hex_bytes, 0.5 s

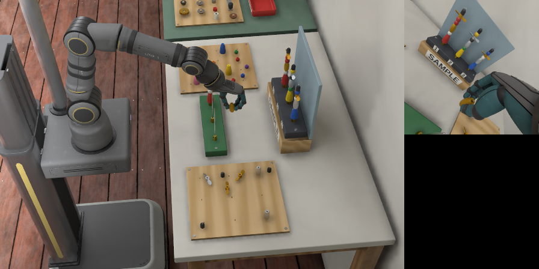R 60 1111 1119, 0 100 0, 100 0 0, 10, tips 13 26 104, 20 48 105, 6 50 106. Base. Camera 1286, -2 74 67, 100 3 0

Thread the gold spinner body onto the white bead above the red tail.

D5D5F36DB802806774FFF800800800800800800800800800800800800
